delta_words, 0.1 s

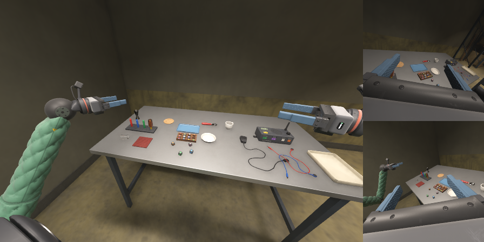R 337 165 356, -73 7 67, 68 7 73, 110. L -312 207 569, 69 7 72, 72 -9 -69, 110. Camera 583, 0 50 87, 100 0 0

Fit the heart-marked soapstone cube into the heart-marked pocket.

R up 20 away 1 tipaway 0 L left 1 up 19 tipaway 0
